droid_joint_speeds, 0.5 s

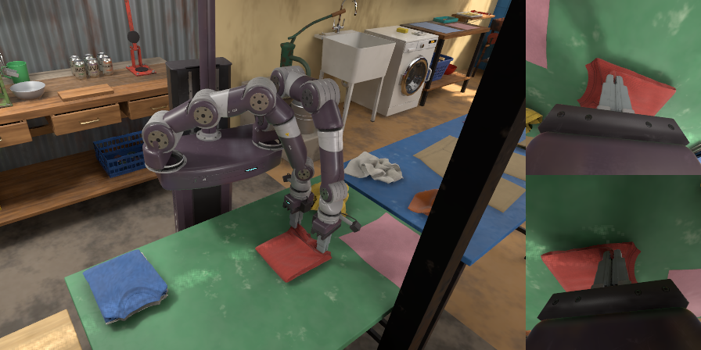R joints -59 57 2 95 0 27 50, 283 187 864, 0 -1 -100, -17 99 -1, 6. L joints 2 28 45 88 0 19 -163, 421 205 864, 0 0 -100, 33 -94 0, 4. Torso joints 755. Base. Camera 1100 -418 1709, -73 41 -55, 46 89 6

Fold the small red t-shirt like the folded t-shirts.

[-0.04, 0.15, 0.00, -0.15, 0.00, 0.00, 0.04, 0.94, 0.07, 0.12, 0.03, -0.07, -0.01, -0.08, -0.04, 1.00, 0.000, 0.000, 0.000, 0.000]
